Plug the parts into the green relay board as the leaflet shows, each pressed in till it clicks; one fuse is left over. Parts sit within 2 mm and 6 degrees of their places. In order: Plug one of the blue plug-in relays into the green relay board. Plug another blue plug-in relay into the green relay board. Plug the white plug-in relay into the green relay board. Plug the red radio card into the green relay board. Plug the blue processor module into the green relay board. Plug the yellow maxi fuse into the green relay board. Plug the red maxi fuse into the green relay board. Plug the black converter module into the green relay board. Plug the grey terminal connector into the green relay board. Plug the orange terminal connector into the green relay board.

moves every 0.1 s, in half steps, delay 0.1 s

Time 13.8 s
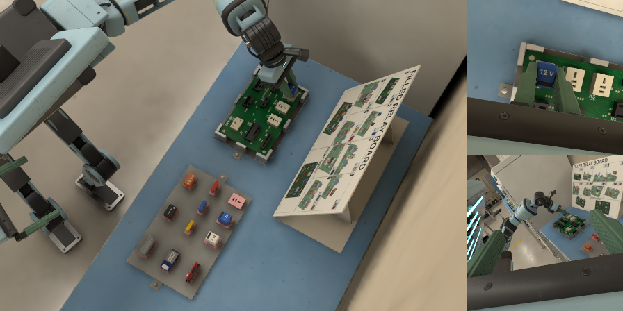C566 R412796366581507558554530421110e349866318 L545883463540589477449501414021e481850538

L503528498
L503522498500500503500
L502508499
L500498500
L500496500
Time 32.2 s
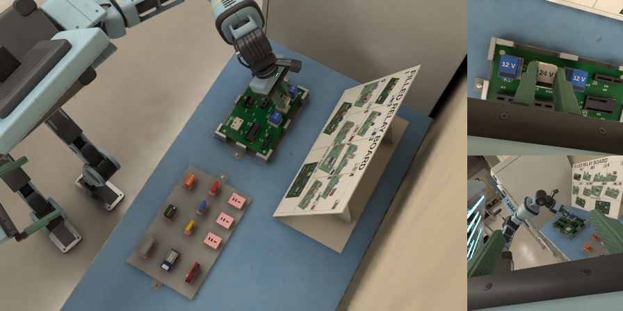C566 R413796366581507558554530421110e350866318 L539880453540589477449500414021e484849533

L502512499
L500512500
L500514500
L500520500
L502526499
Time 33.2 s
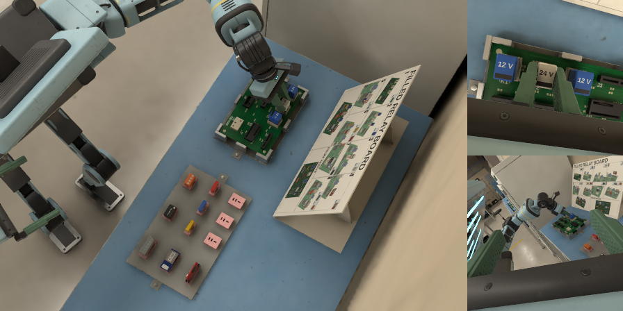C566 R412796366581507558554530421110e350866318 L540884453541588476449500414021e483850534

L500498500501500502500
L500496500
hold
hold
hold
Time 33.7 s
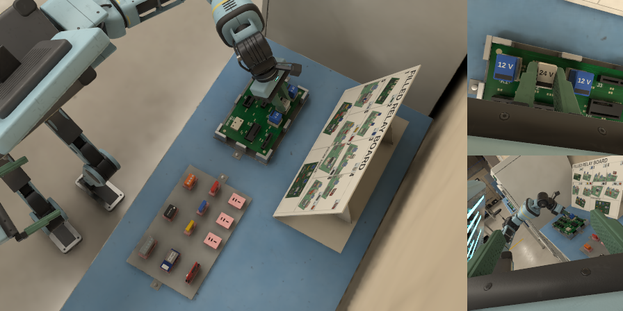C566 R413796366581507558554530421110e350866318 L540884453540589477449500414021e484850533

L500500500
L500504500500500500510
hold
hold
hold
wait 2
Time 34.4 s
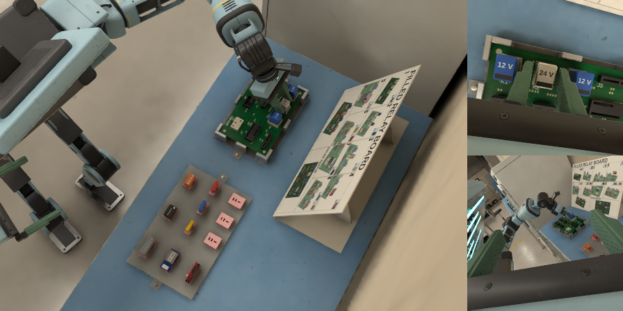C566 R413796366581507558554530421110e350866318 L540884453540589477449500414031e484850534

L498486501
L499470498
L496462491
L489464481
L477472455
L463484428500500500531e527486451
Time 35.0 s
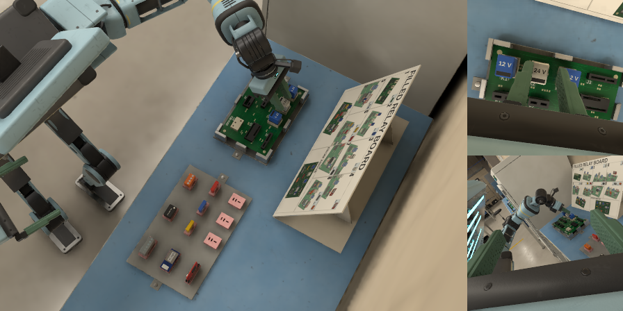C566 R413796366581507558554530421110e350866318 L538877451540589477449500414031e485849531

L455494412
L452496409
L452500409
L452502409
L451502407
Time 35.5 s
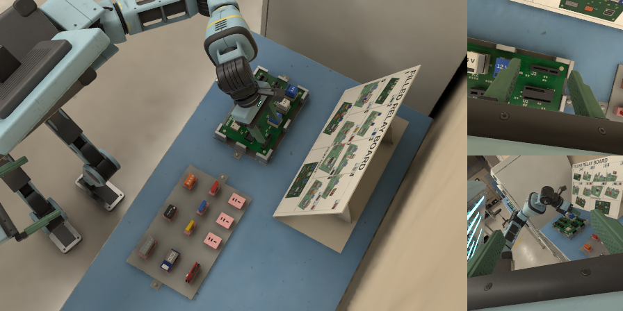C566 R413796366581507558554530421110e350866318 L527875428540589477449500414062e492847514

L451502407
L451502407e510490414
L452502409e505486413
L452500409
L452500409
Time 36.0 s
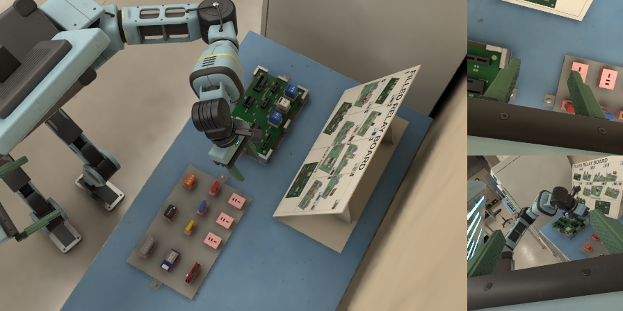C566 R413796366581507558554530421110e350866318 L513875403539589477449500414062e496845490

L451502407
L451502407
L452500409
L452500409497500500500
L451500407
